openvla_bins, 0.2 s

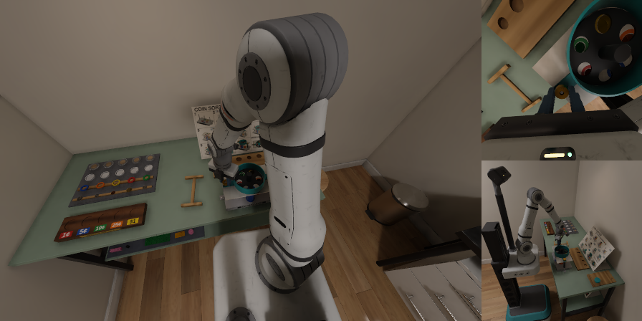R -68 91 706, 0 64 77, 90 33 -28, 27. Base. Camera 748, 0 -64 -77

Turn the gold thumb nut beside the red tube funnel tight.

128 128 128 128 181 193 42 128 128 128
